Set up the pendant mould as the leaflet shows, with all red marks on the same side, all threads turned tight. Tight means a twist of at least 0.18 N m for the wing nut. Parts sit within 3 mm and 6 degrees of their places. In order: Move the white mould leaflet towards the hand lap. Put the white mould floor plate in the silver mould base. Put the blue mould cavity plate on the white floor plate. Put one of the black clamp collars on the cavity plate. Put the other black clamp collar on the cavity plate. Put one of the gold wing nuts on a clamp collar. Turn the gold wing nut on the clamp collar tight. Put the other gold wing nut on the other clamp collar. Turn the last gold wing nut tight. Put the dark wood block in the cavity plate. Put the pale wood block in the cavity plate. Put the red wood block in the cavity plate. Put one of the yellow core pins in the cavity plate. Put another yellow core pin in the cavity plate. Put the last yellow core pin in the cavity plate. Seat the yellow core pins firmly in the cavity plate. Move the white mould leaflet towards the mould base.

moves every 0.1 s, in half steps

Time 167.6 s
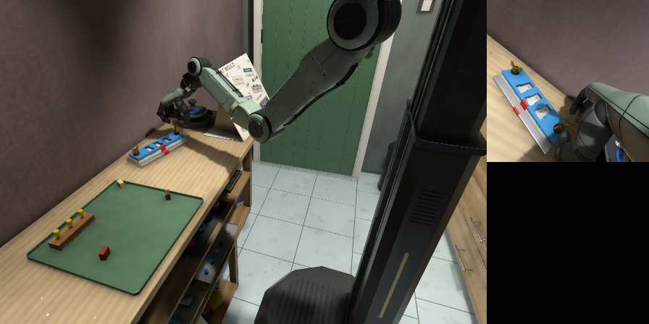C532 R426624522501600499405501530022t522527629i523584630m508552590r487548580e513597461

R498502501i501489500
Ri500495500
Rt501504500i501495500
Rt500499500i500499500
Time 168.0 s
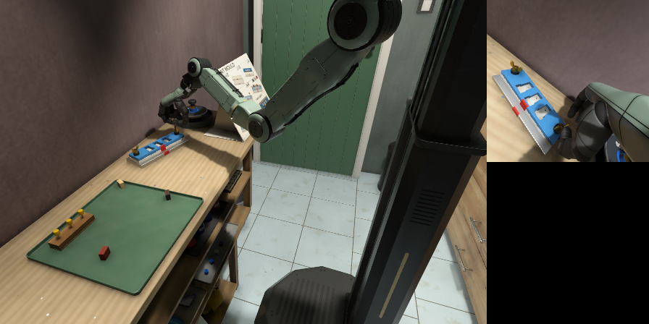C532 R426624522500600500405500530011t522535629i524576631m508552590r487548580e513597462

Ri501496499m500500498r500500498
Rt500499500i500499500m499500500r500500499
Rt500504500m500500501r500500501
Rm500500501r500500501
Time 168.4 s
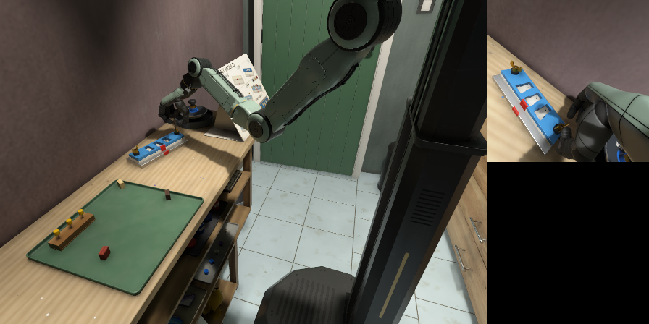C532 R426624522500600500405500530009t522535629i524575631m508552589r487548580e513597461

Rt500501500i500499500
Rt500501499i500497499m500500498r500500498
Rt500502500i499500500m500501500r501500500
Rt500502499i500499499m500501500r500500499
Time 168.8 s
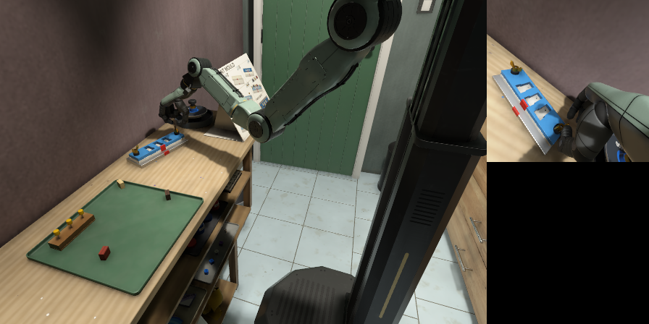C532 R426624522500600500405500530007t522537628i524574630m508553589r487548579e513597461

Rt500501500i500501500m500500501r500500501
Ri500501500
hold
R500506500500498500500
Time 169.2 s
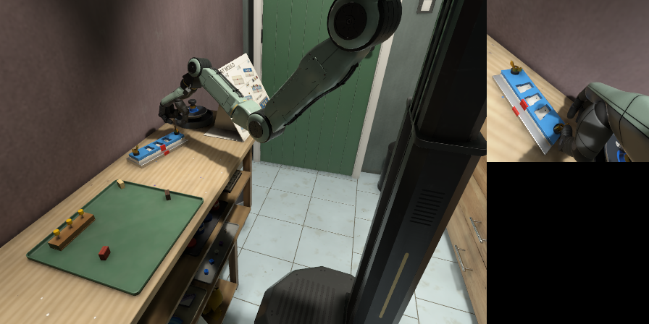C532 R426624522500600500405500530007t522538628i524575630m508552589r487548580e513597461

R500514500500496500500
R500522500
R500526500
R500522500
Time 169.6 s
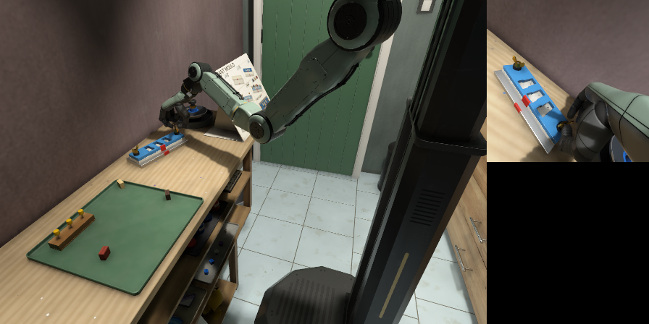C532 R426629522500600500404500528007t522538628i524575630m508552589r487548580e514598461

R499516498
R500510500
R500504500
hold
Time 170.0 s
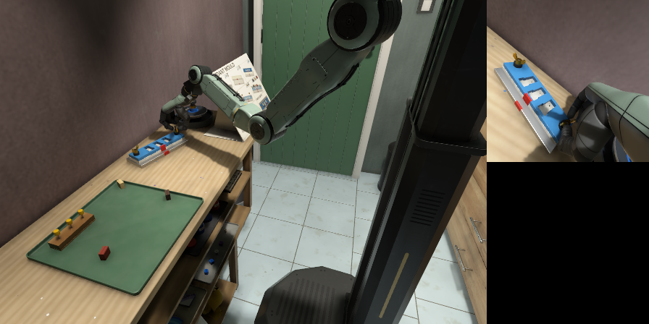C532 R426631522500600500404500528007t522538628i524575630m508552589r487548580e514598461

hold
R500500500500512500500
R500500500500524500500
R502498499500538500500
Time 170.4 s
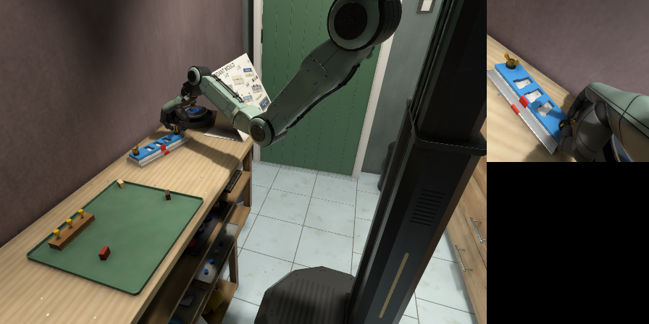C532 R426631523500600499408500540007t522538628i524575630m508552589r487548580e515599459

R502498499502550499500
R501500497502554499500
R499500498502554499500
R499500498500554500500
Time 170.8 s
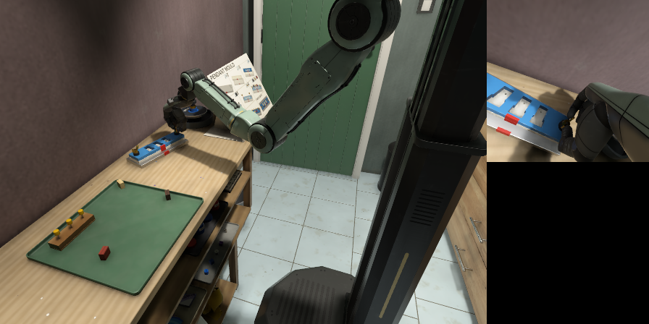C532 R426631522500600500432500573008t521537628i524575630m508552589r487548580e514602453

R501500497500554500500
R501500497502556499500t502501500
R501500497502556499500
R499500498502554499500
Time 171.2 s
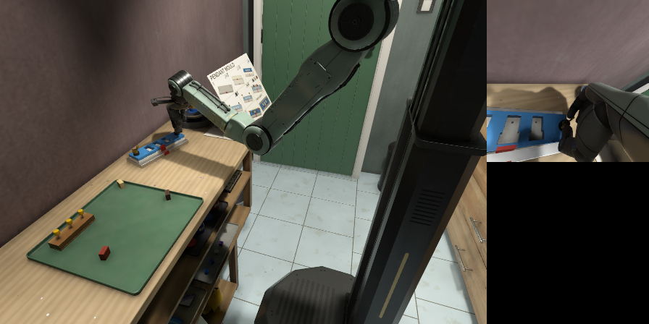C532 R427631522499600500468500595008t521537628i524575630m508552589r487548580e510601450

R499500498499554498500i499499500
R499500498499554498500
R499500498499556498500t502503499i500497499m500500499r500500499
R501500497499556498500t502505498i501496498m500500496r500500496
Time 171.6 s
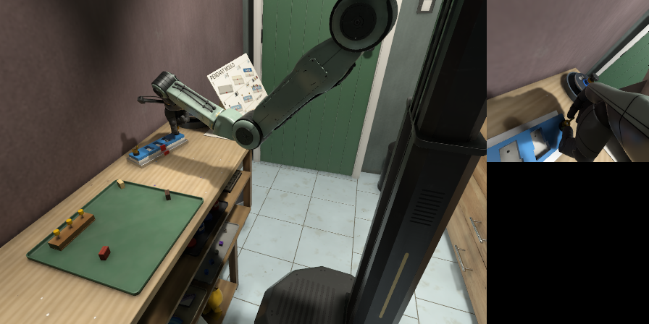C532 R427631522499600500510500600008t520537629i524575631m508552589r487548579e502596449

R501500497499554498500
R501500497501554497500m500500496r500500496
R501500497502556499500m500500496r500500497
R499500498500556500500m500500496r500500497
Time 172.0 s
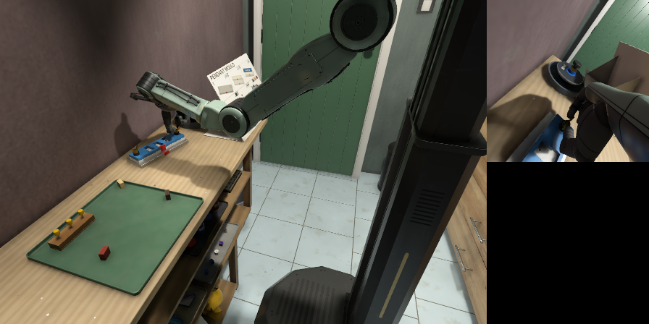C532 R426631521499600501549500587008t518537628i524575630m508553583r487548574e492587452

R499500498498552501500m500500496r500500497
R501500497499538498500m500500496r500501497
R501500497499524498500
R501500497500518500500m500500497r500501497
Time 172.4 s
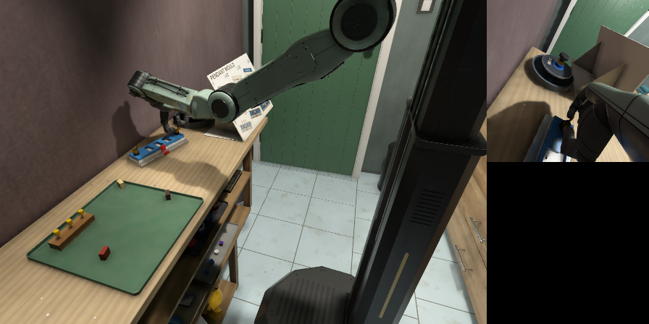C532 R426631521500600500569500572008t517537628i525575630m508553579r487549571e485577455

R501500497500516500500
R501500497498516501500m500501498r500501498
R500500500500498500500
Rm500501499r499502499
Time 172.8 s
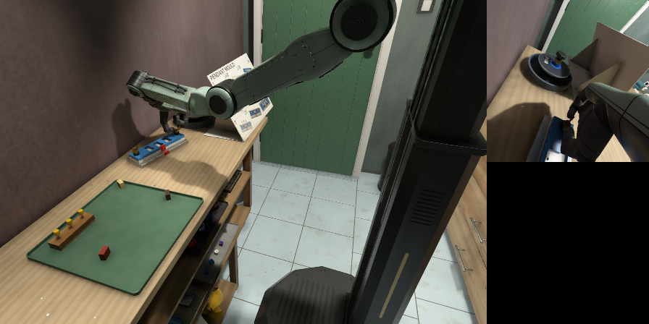C532 R426631521500600501571500570008t517537628i524575630m508554576r487551568e483574456

hold
hold
hold
R502498499500486500500
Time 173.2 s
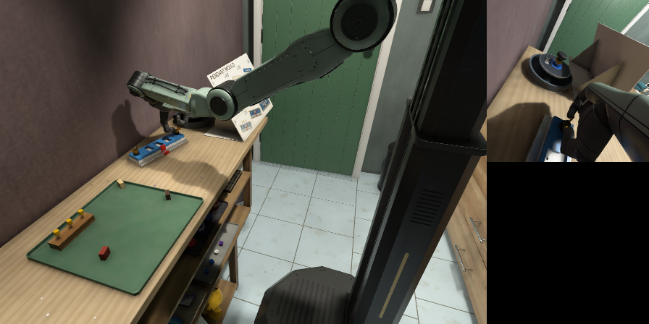C532 R426631521500600500570500571008t517537628i524575630m508554576r486552568e484575456

R502498499498470501500t505503499i499498499m500499503r501499503
R502496499498464501500t504499500i499502500m500498509r501499506
R502492499500466500500t503497500i499504500m500500510r501496509
R500484500502470499500m500500507r500497508
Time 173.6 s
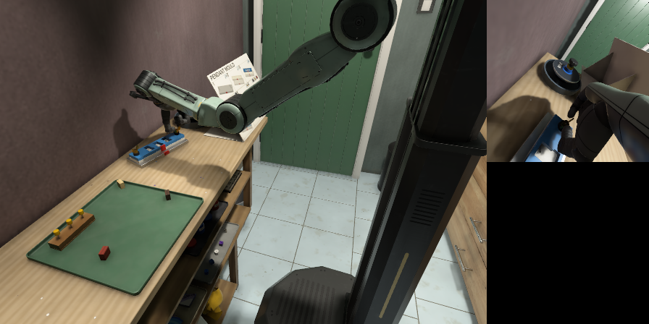C532 R427630521500600500549500587011t522536628i523578630m508553585r487549575e490584453

R500478500501474502500t501497500m500500506r500499506
R500472500500484500500t500499500
R501466496500492500500
R500476468499476496500
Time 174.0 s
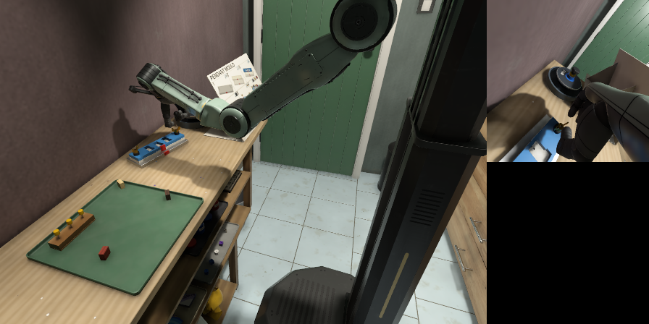C532 R427623520500600500536500593012t522534628i523579630m508552590r487549579e493587452

R503492440500458494500
R506500429506452498500
R507498430512452504500
R508498434516456510500
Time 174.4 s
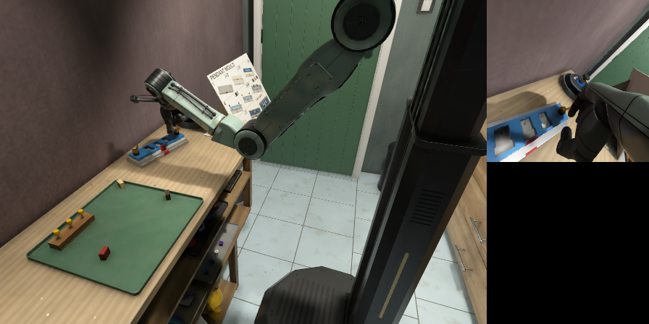C532 R428622505499600507501493600012t522534628i523579630m508552590r487549579e503600441

R509500444521464520500
R511500450525470530500
R510498448524470534500
R511498444522466535500
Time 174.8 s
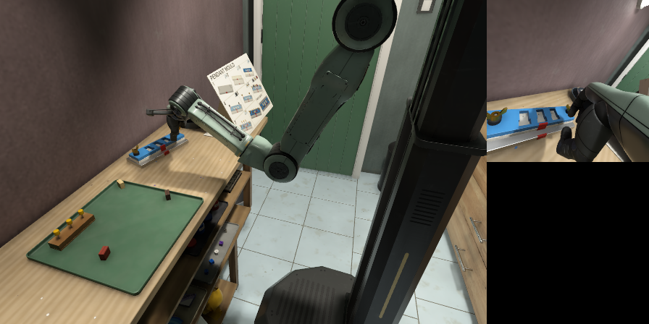C532 R429621494474594521480474594012t522534628i523579630m508552590r487549579e523612430

R512498435520460529500
R510500423520448515500
R509502411520438498500
R507502407520434491500
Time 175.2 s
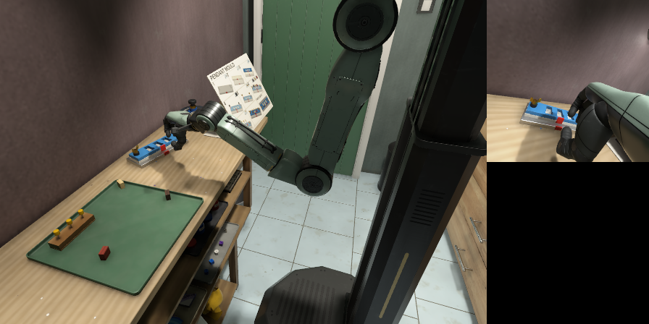C532 R431621477460589521447459574012t522534628i523579630m508552590r487549579e545619421

R506502410520434491500
R505502418518440479500
R500502429514446466500
R495504432515452455500
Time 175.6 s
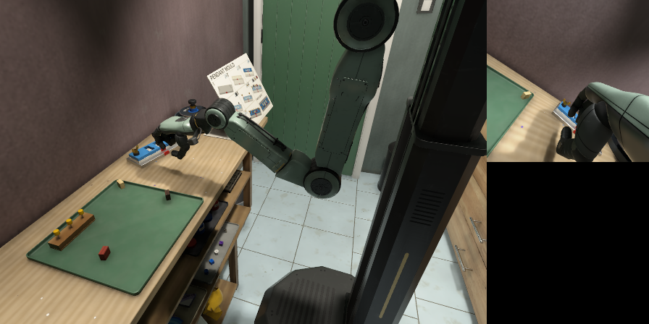C532 R432621459470594518414465538012t522534628i523579630m508552590r487549579e551619419

R495506434519456448500
R496510430525458448500
R497512427529460453500
R501520420525454467500
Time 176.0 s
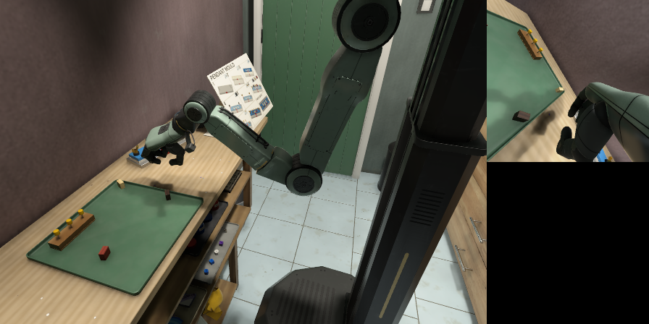C532 R433623444496594533400495503012t522534628i523579630m508552590r487549579e537617420

R507532413520446483500
R511534425513450496500
R507526445506460500500
R503516470500476500500
